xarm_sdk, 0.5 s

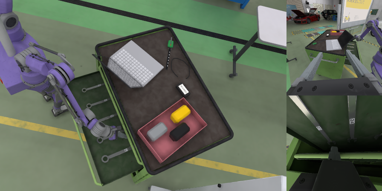R 248 -802 764, 59 -38 -71, 54 84 0, 0. L 502 112 1223, 6 -95 -31, -99 -9 10, 80. Camera -32 -1056 2209, 34 27 -90, 81 -56 14
right.set_servo_cartesian([248.4, -801.9, 763.6, -180.0, 44.5, 147.4])
right.set_gripper_position(0)
left.set_servo_cartesian([502.3, 112.3, 1222.6, 162.7, -71.1, -68.1])
left.set_gripper_position(850)

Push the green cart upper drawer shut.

right.set_servo_cartesian([247.4, -801.0, 765.3, -180.1, 44.7, 147.3])
left.set_servo_cartesian([502.1, 113.3, 1222.0, 162.5, -71.1, -68.0])
